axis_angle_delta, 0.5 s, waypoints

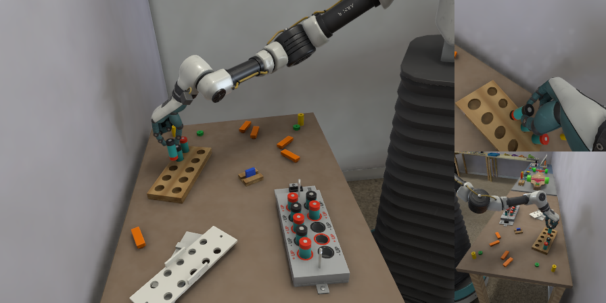R 411 -715 125, 0 0 -100, 47 -88 0, 10, tips 15 29 124, 16 64 125, 7 44 63, -9 41 57, -22 41 51. Base. Camera 1097 -84 667, -70 -45 -55, -48 87 -10

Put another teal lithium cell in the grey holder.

position: 1.8 11.8 3.3; rotation: 0.01 0.01 1.00 12.1; gripper: 0.0; thumb: 0.1 1.4 -0.4; index: 0.1 -1.3 -0.4; middle: 0.0 0.1 -0.1; ring: -0.1 0.2 -0.1; little: 0.0 0.0 -0.1
base: 0.0 0.1 0.0
